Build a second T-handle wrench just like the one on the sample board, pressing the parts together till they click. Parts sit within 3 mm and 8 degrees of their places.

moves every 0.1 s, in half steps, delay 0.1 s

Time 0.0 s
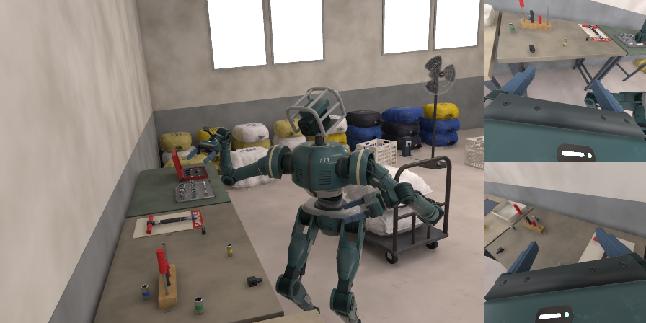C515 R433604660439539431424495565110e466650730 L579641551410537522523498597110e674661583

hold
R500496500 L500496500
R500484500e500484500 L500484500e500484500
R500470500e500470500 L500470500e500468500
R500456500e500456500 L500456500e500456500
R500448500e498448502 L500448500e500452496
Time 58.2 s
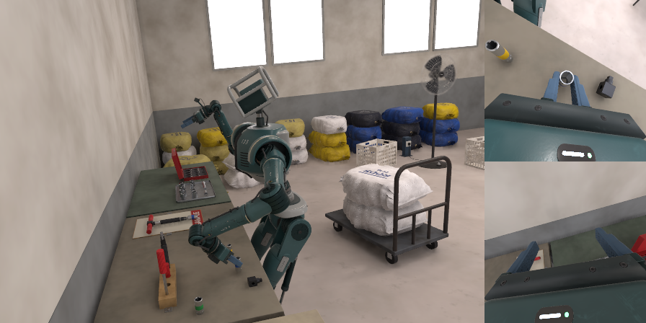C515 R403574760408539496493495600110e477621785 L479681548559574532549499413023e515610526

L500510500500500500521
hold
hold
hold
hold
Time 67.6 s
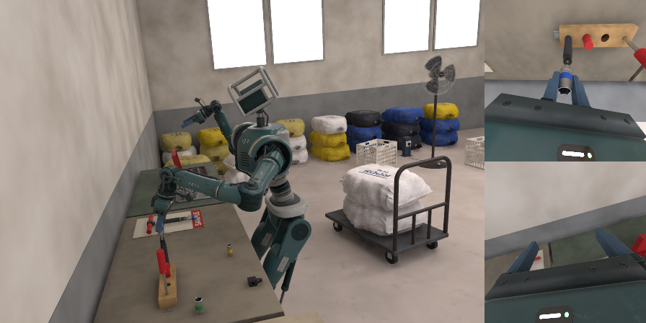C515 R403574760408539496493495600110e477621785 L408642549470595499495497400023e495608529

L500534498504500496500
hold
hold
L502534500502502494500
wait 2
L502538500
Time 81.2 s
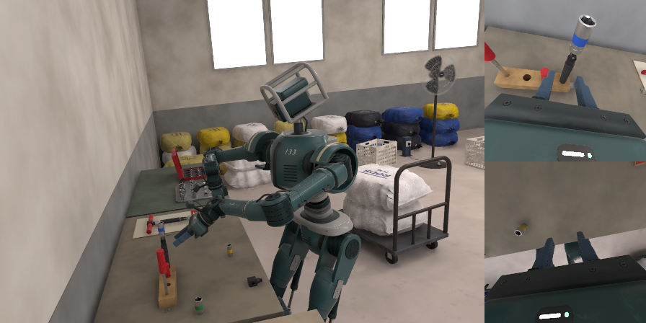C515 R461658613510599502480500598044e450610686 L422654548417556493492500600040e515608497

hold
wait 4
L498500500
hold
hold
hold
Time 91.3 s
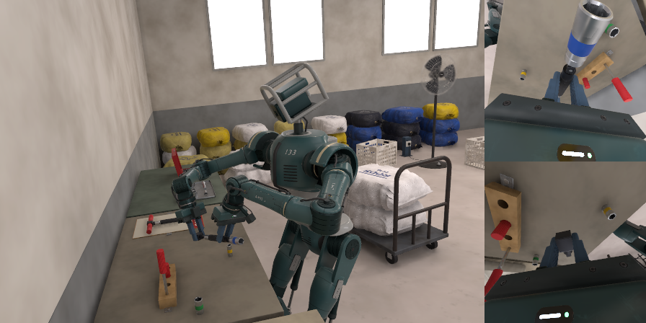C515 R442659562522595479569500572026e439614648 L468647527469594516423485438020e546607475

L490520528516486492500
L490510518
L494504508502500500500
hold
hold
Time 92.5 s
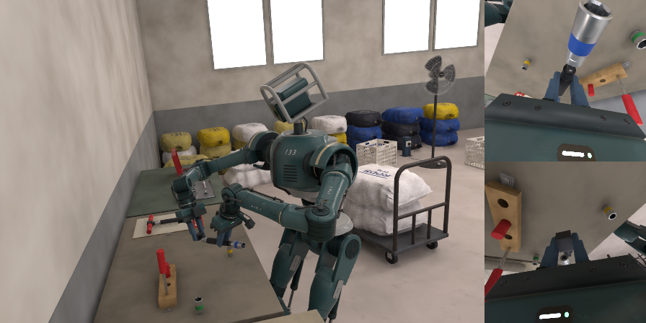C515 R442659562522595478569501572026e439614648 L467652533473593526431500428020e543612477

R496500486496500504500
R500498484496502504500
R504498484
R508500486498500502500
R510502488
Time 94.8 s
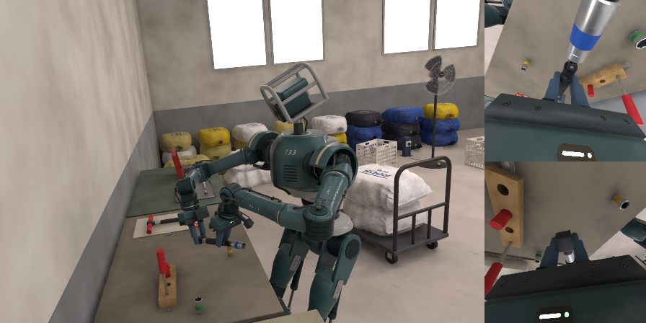C515 R444659555517596477571504571026e439615642 L466652533474593525431500428020e542611478

hold
R534486474
hold
hold
hold
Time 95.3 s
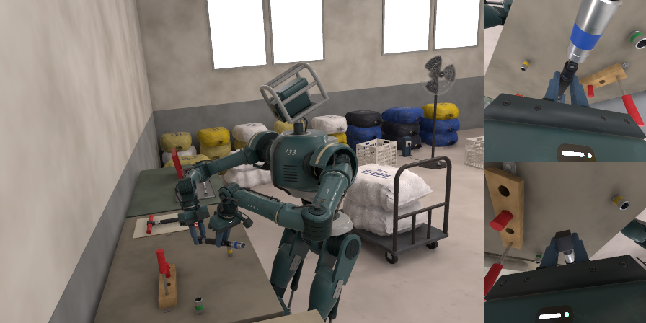C515 R444659555516596478571504570026e439615641 L466652533475594524431500428020e541611478

R532488478
R528488480 L486502520
R524490484 L490502516
R518492490 L494500512
R510494496 L498500508
R504496500 L500498502
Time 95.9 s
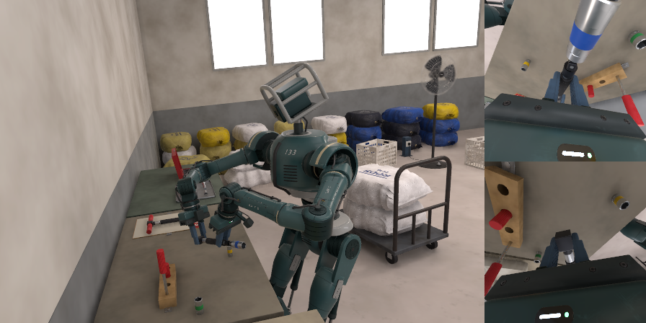C515 R445659555517596477570504571026e439615641 L466652533475594524431500428020e541611478

R498498504 L502498500
R494500508 L502498498
R492502508
L502496498
R498500502
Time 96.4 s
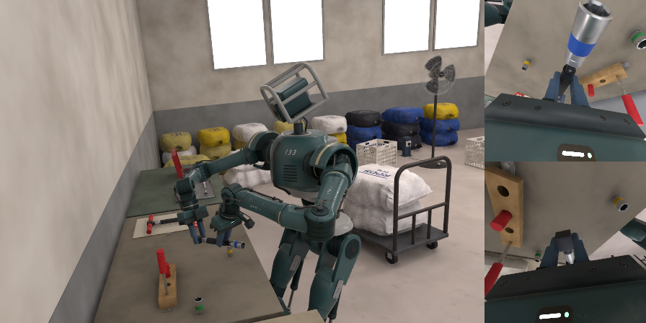C515 R444659556519595476570504571026e439615643 L467652533473593525431500428020e543612477

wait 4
R500498502
R502498500
R504498498
R506498496498498498520
L500498500
hold
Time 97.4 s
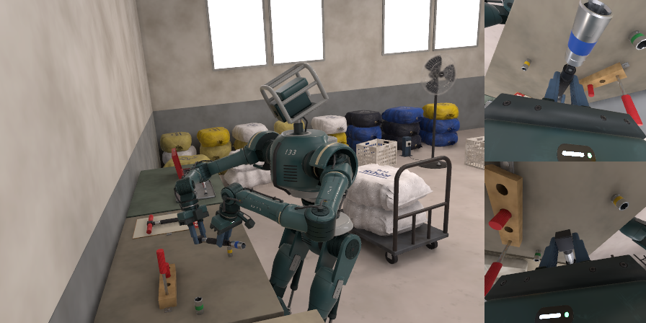C515 R444659555519595475570504571032e439615643 L467652533474593525431500428020e543612477

R500500500500500500500
hold
hold
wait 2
R498488504500500500496 L498500512500494502500
R494474506 L496508528500486502500e484500508
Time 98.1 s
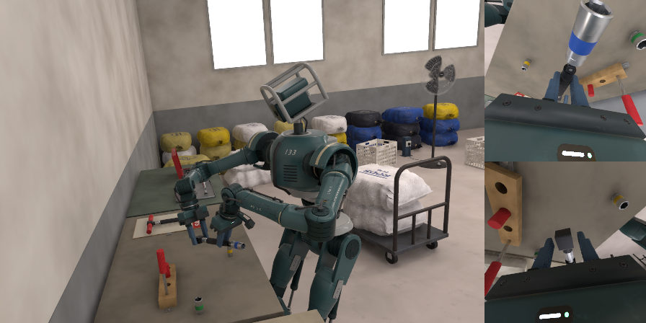C515 R444659555519595475570504572046e439616643 L467652533473593525431500428020e543612477

R490456508498494506500 L492518556500476502500e466506518
R484450506496484514500 L489524576498468502500
R478454492492466530500 L487526592498462502500
R476466474488448546500e494466488 L485526598500458504500
R474478454486438556500 L487528602502456506500
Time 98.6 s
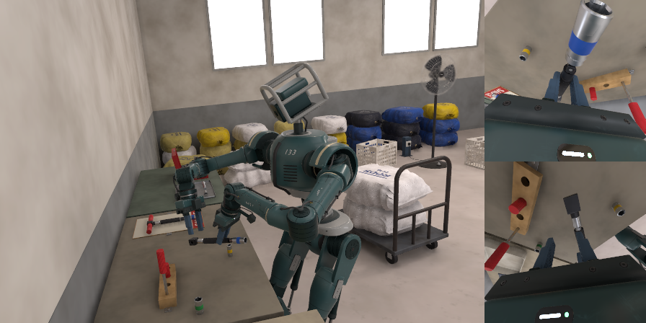C515 R440648555509596474554517582042e438610643 L464659551467593514453497412020e532615484

R472484442488434562500 L487530600502456508500
R472488432490432564500 L487530598502458510500
R473490426492434566500 L485532596502456510500
R475494424494438568500 L487538594504456512500
R477496422496442570500 L487546588504454514500
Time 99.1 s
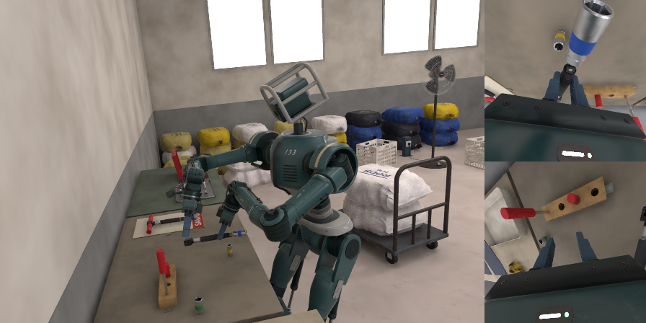C515 R433644538474588461483536592042e438604635 L460668577457590498493495400020e514624506

R479500422498446570500 L489554574504456514500
R481504426500452572500 L490562562504458514500
R484510436502462562500 L494562540504466514500e500534562
R484512448502474550500 L496558522502476510500
R486512466500486530500 L498546506500488506500
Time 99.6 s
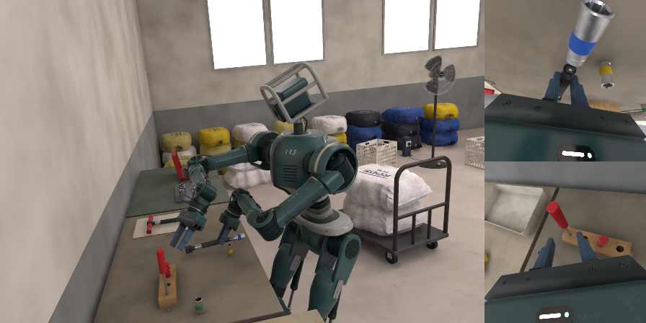C515 R428645519448565445432507573042e440603624 L458683593450585484529499404020e509636530

R490512482500494512500 L500532502
L502518500500500502500
R500502498500500500500 L502510500
hold
R500502500
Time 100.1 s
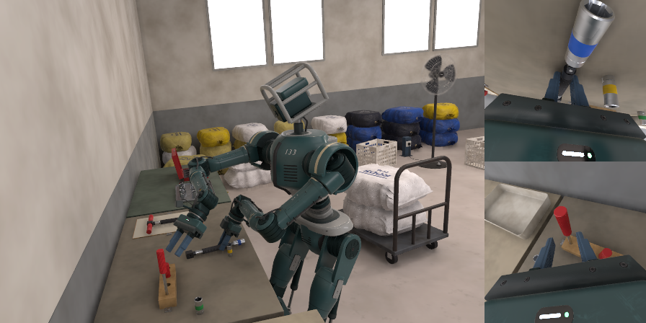C515 R426647516444560443429500570042e441605620 L457689594448584482533500405020e511639533

hold
hold
hold
R496504496
R490508492
R484516486
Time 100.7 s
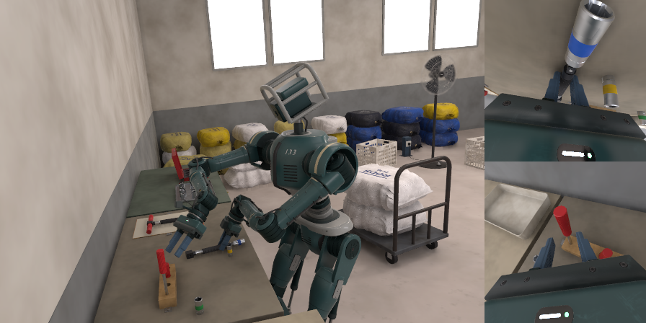C515 R425648515444560443429500570042e441605620 L457689594448584482533500405020e511639533

R478520480
R476524476
R476524476
R480522482
R484516486
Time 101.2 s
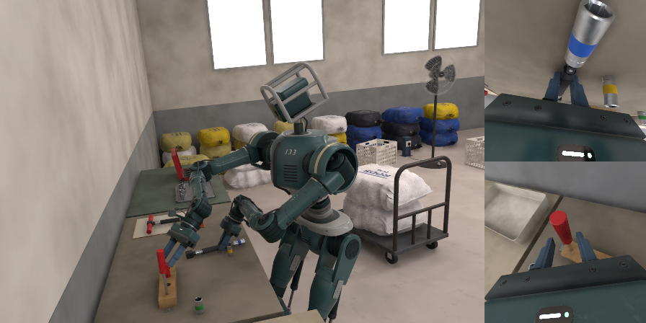C515 R420653510444561443429500570042e443608615 L457689594448584482533500405020e511639533

R490510490
R494506492
hold
R498502500
hold
R498500500500500502460
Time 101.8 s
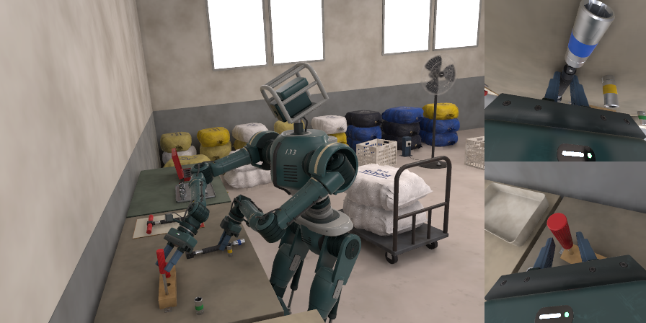C515 R418655508444560443429500570042e444609613 L457689594448584482533500405020e511639533

R500500500500500502460
R500500500500500500460
hold
hold
hold
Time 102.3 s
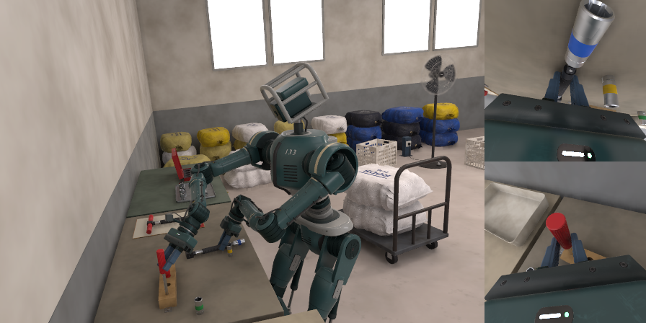C515 R418656508444560443429500570023e445609613 L457689594448584482533500405020e511639533

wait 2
R500488500
R500474500
R500450500
R500436502498502498500
R500432508496508490500
R498442516492516480500
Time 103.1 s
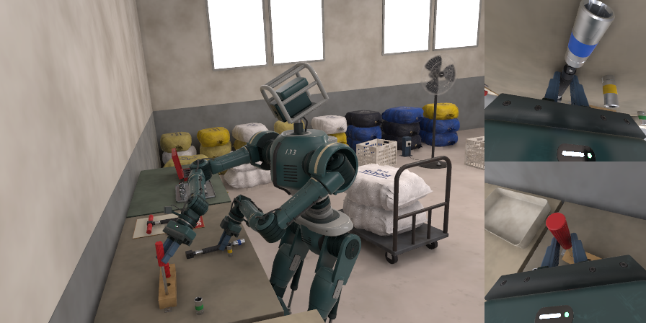C515 R418647508444560443429501570023e443605614 L457689594448584482533500405020e511639533

R496462532488526466500e488480526
R494484550484534456500
R494500566482538454500
R495514576484538454500
R493522586484538454500
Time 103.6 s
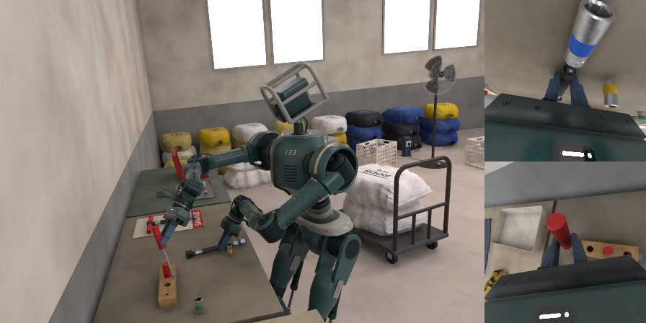C515 R417638518451570448452528583023e440602622 L457689594448584482533500405020e511639533

R493524590484538456500
R493528592486538458500
R495530592488536458500
R495532594488534460500
R495534596488534462500
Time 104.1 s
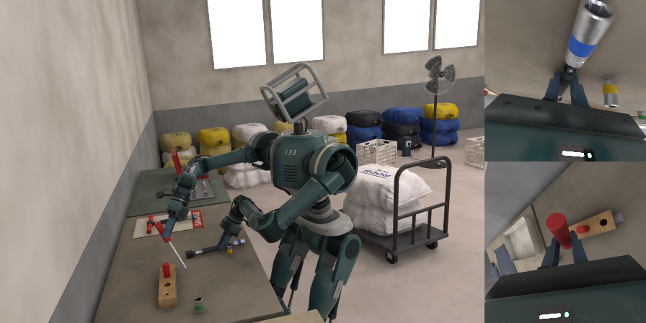C515 R416645542464580452498551586023e437608643 L457689594448584482533500405020e511639533

R497536596488534462500
R499536596488532462500
R499538598490530462500
R499538598490530462500e531500594
R501540598490528462500e535496588
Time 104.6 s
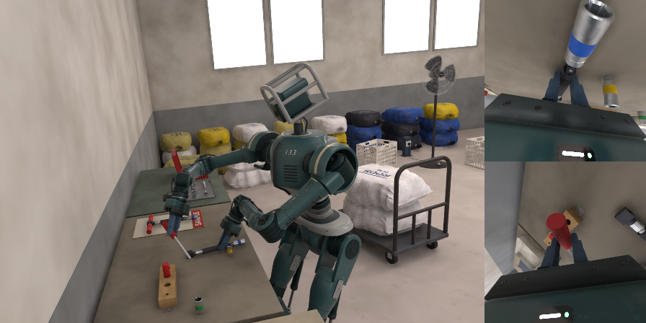C515 R415654567478585451541553574023e442613667 L457689594448584482533500405020e511639533

R503540598492528462500e539492586
R505542600494526462500e539488576
R505542598494526462500
R505544598496526462500
R507544598496524460500
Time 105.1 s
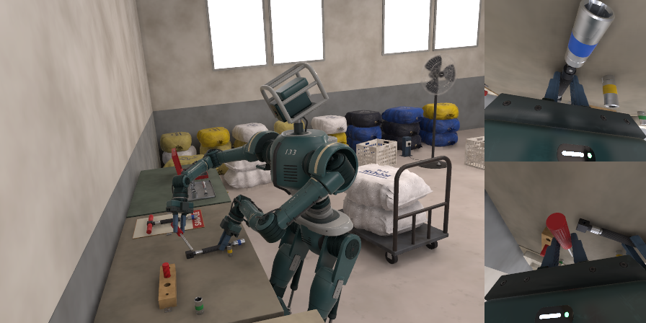C515 R416665593495585448574538555023e452611689 L457689594448584482533500405020e511639533

R509544596498522460500
R511546596500522460500
R509546588502520464500
R507544576502516470500
R500538546502510480500
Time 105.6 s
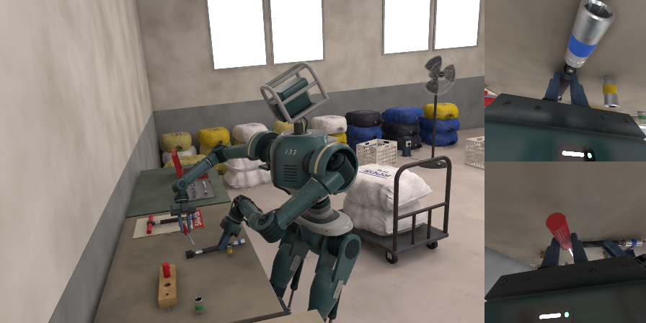C515 R419677618513583445592509537023e460608699 L457689594448584482533500405020e511639533

R496530518502506490500
R496520498
R496510490
hold
hold
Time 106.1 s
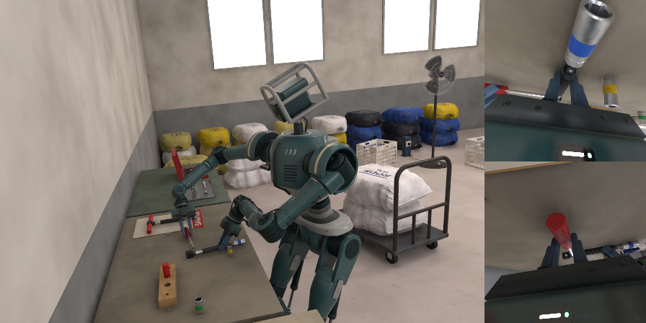C515 R418684623519582445595500532023e460610699 L457689594448584482533500405020e511639533

hold
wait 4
R494502498
R490506494498500498500
R484510490496500498500
R482514488496500500500
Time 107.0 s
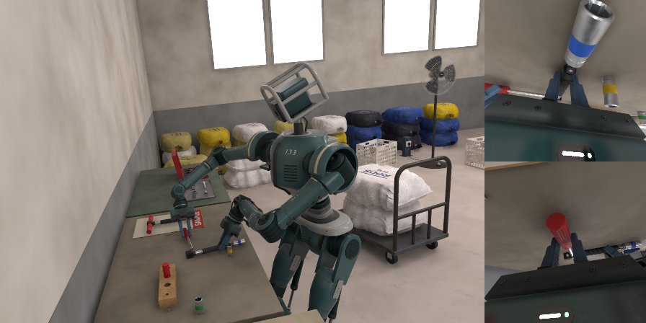C515 R417685622519581445595500532023e459611697 L457689594448584482533500405020e511639533

R488514486496500500500
R496512484
R502508482
R506506482
R508506482
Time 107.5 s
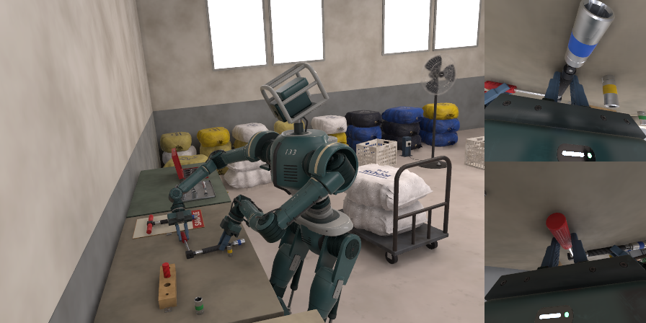C515 R414687619519580443595501532023e457615694 L457689594448584482533500405020e511639533

R508506484
R508506486
R508506490
R506506494
hold
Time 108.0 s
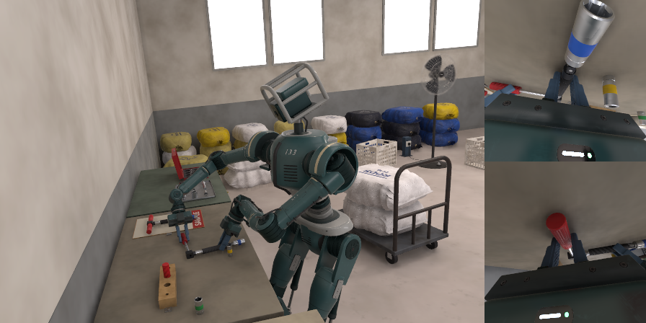C515 R415687615518580443595501531023e457615693 L457689594448584482533500406020e511639533

hold
hold
R506506494
R508504486
R514504472
R518504460e488502484
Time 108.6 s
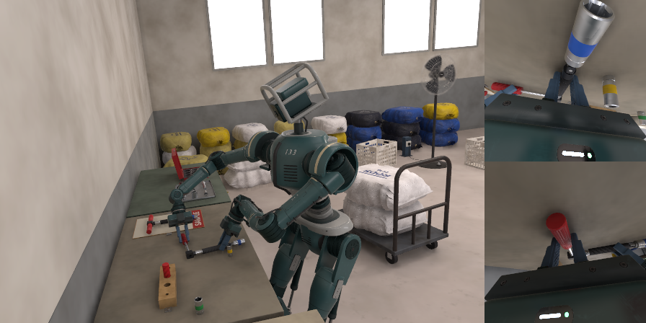C515 R416687614518580443595501531023e457616693 L457689594448584482533500406020e511639533

R522502446
R526502438
R526502438
R524502444
R520502454500498498500 L502504500
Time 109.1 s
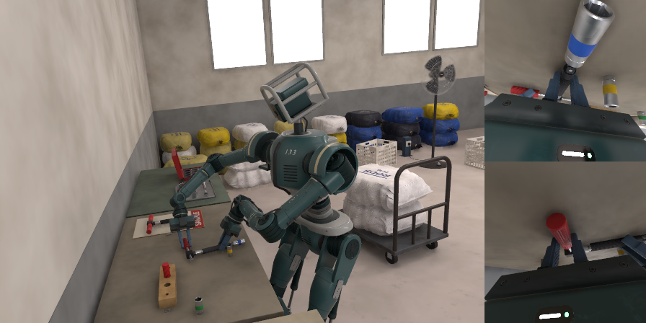C515 R420687600518580443595501531023e453618688 L457689594448584482533500406020e511639533

R516502466 L504502500
R512502480 L504500500
R508502490 L504500500500500498522
R504502496
R502502498
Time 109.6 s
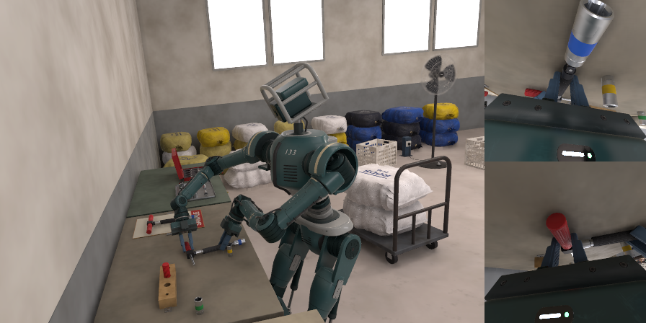C515 R423687592519580443595500532023e452620684 L458689594449584482533500405023e511639533

hold
hold
hold
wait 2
L506490500
L510478502
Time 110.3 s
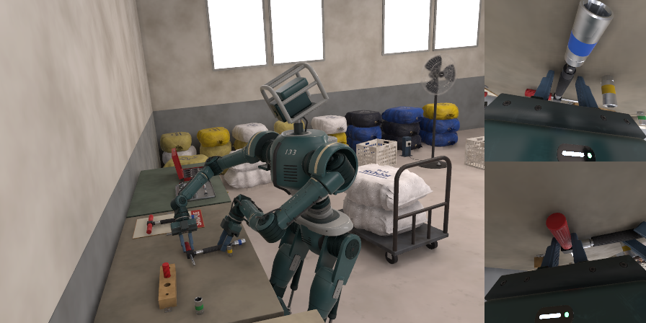C515 R424687592519580443595500532023e451620683 L458689594449584482533500405042e511639533

L510462496
L506450486
L486446460e492472464
L462448438498500502500e494464450
L443452416496500506500e498462440
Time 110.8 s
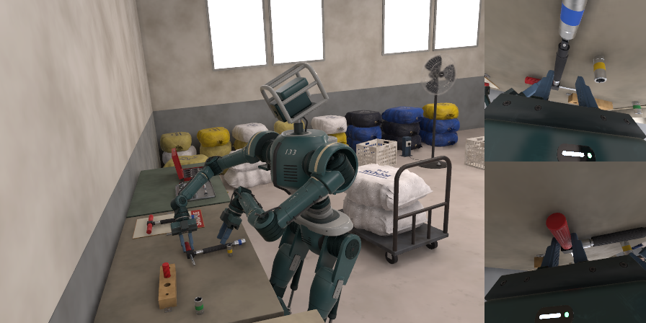C515 R424687592519580443595500532023e451620683 L458677589449584482533500406042e510636529

R500504500 L437456408496500510500e506464436
R500506500 L435460400494500512500e512466434
R500508500 L437464398494502512500e516468436
L439470396494502514500e522472436
L439476396496504514500e528476440
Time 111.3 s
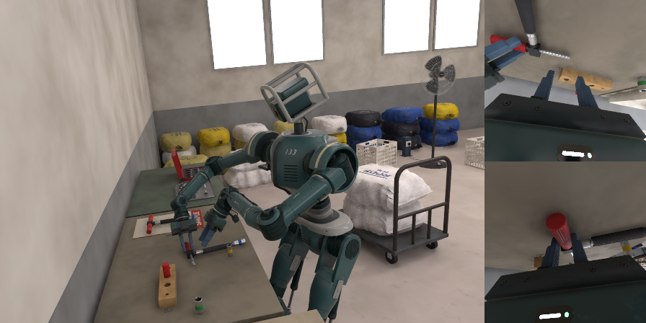C515 R424687592519580443595500532023e451620683 L441666564441578479532499405042e511626512

L437488398496506512500e530482446
L435498406498508512500e526486458
L439510426500508510500
L448518446500506506500
L464520472
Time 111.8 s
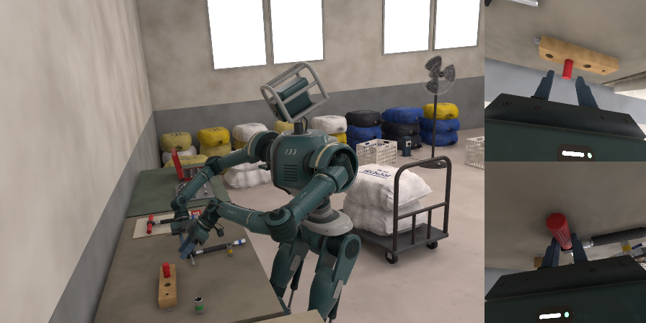C515 R424687592519580443595500532023e451620683 L425665541433571482526500404042e517622500

L480514490500500502500
L492506500
hold
hold
L500502500
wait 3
L494504498
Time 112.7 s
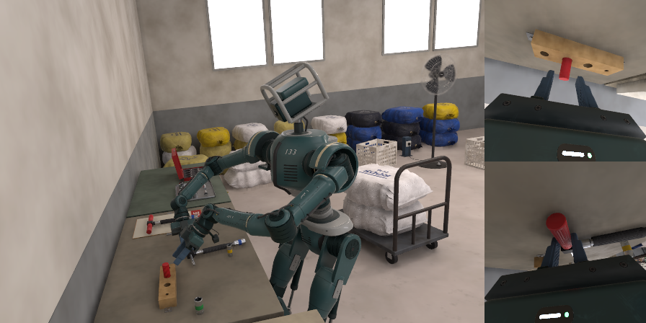C515 R424687592519580443595500532023e451620683 L422668538432571482526500403042e517623501

L488510496
L482520496
L476526494
L472530492498500500500
L470528492
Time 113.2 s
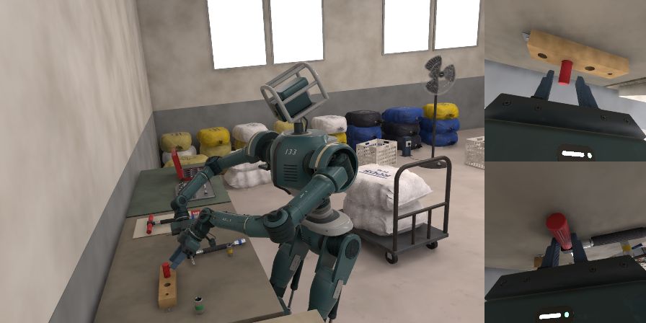C515 R424687592519580443595500532023e451620683 L418672537432571481526500403042e516624503

L476526494
L480520494
L486514496
L492508498
L496504500
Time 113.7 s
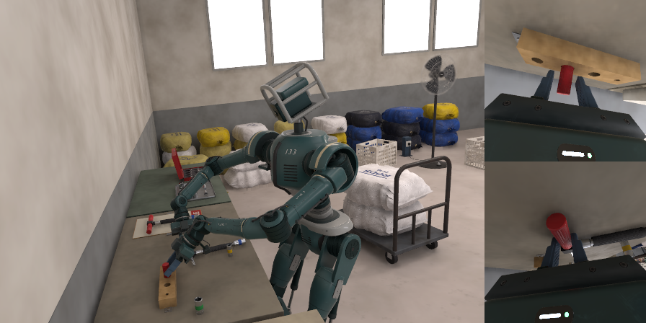C515 R424687592519580443595500532023e451620683 L412677536432571481526499403042e514626508

hold
hold
L500500500500500500460
L500500500500500500460
L500502498500500500460
L498502498500500500467
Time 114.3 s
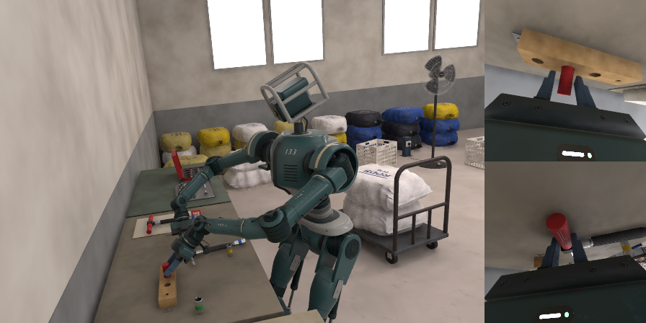C515 R424687592519579442595500532023e451620683 L412677536432570481526499403033e514626508

hold
hold
hold
hold
L500490500e496488494
L500474500
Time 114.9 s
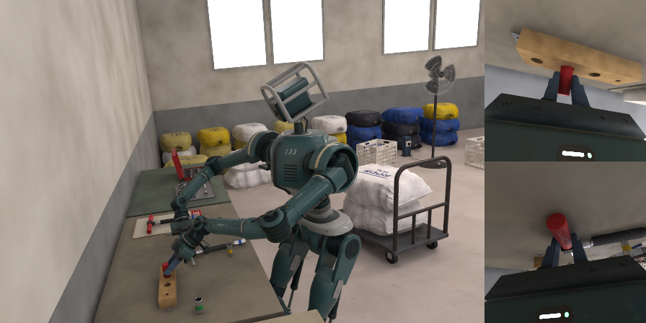C515 R424687592519579442595500532023e451620683 L412677535432570481526499403022e514626508

L500450500504498498500
L502434502510494496500
L510438504528486492500
L520454504546474486500
L530480504560462478500
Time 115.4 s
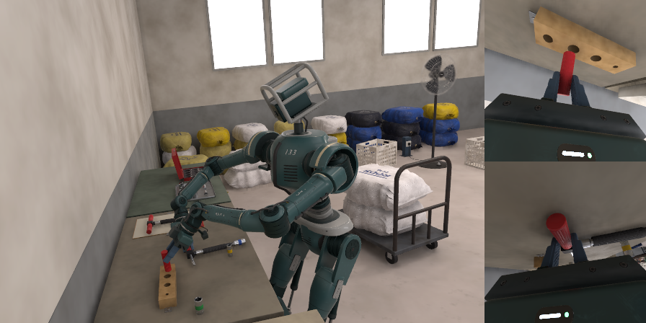C515 R424687592519579442595500532023e452620683 L414664536436576486533511406022e513621505

L538500508570452472500e510510494
L544518508574446469500e516520492
L548524508572444468500
L550534510568444466500
L550536510568444464500
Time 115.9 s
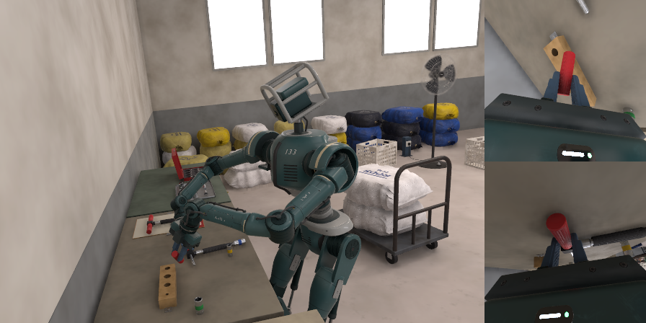C515 R424687592519579442595500532023e452620683 L425666538458590515576543451022e517624503

L550542512568446464500
L548544514566448462500
L544548518564452460500
L534550518560456460500
L522554518548466466500
